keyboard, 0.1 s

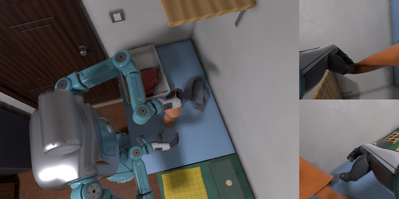R 43 985 197, 46 35 82, 87 -1 -49, 55, tips 15 12 124, 21 82 126, 4 82 125. L 70 780 347, 27 46 84, -96 16 22, 0, tips 16 -36 126, 22 -50 126, 6 -51 126. Base. Camera 2044, -7 93 37, 100 7 0

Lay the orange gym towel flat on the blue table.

R> a1 w2 e1 L> d1 r2 i2 j1
